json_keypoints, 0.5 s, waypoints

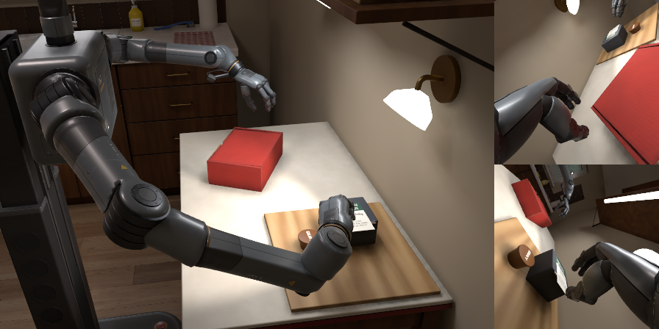R 643 -299 132, 59 45 -67, 0 83 56, 33, tips 17 22 124, 26 72 125, 6 72 125, -13 40 67. L 572 347 168, 31 -6 -95, -70 66 -27, 46, tips 17 -16 124, 26 -79 125, 6 -78 124, -13 -40 67. Base. Camera 312 -1103 770, 12 86 -49, 99 -16 -3
{"right": {"points": [572.9, -352.1, 213.2, 643.4, -320.6, 117.6, 643.6, -276.4, 147.1], "thumb": [17.0, 22.2, 124.0], "index": [25.8, 72.0, 124.9], "middle": [5.6, 71.6, 124.8], "ring": [-13.1, 40.2, 66.7]}, "left": {"points": [535.2, 354.7, 282.0, 548.7, 369.1, 159.1, 595.3, 325.5, 177.0], "thumb": [16.7, -15.6, 123.6], "index": [26.4, -78.6, 124.5], "middle": [5.6, -78.0, 124.5], "ring": [-13.1, -40.2, 66.9]}, "base": [0.0, 0.0, 0.000]}

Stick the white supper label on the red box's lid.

{"right": {"points": [589.1, -341.6, 188.6, 659.6, -310.4, 92.8, 659.8, -265.7, 122.6], "thumb": [17.1, 22.2, 124.0], "index": [25.7, 72.7, 125.2], "middle": [5.6, 71.8, 124.9], "ring": [-13.1, 40.2, 66.8]}, "left": {"points": [535.1, 354.6, 282.1, 556.0, 362.1, 162.1, 587.7, 332.4, 174.2], "thumb": [16.7, -27.3, 123.5], "index": [25.4, -66.6, 124.6], "middle": [5.6, -66.1, 124.5], "ring": [-13.1, -40.3, 67.1]}}
